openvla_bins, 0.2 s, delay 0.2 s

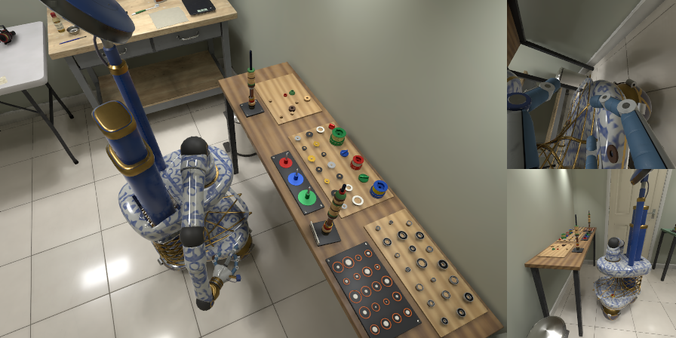R -93 408 1444, 42 -54 73, -19 74 65, 80, tips 0 -60 147, 5 3 143, -68 39 139. Base. Camera 1760, -1 -59 -81

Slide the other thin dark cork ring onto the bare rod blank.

128 129 129 128 128 128 153 128 128 128 129 128 129 127 129 128 128 128 128
